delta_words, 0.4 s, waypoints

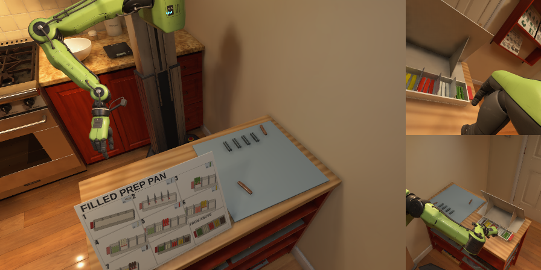R -378 681 619, 3 99 -17, -2 -17 -99, 24, tips 15 20 124, 15 74 125, 6 43 74, -10 40 66. Base. Camera 830, -1 69 72, 100 1 0

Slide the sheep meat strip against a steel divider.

R left 41 down 61 away 44 tipaway 4 cw 11 tipleft 3 close 1t500500500i500500500m500500500r500500500 B500500500
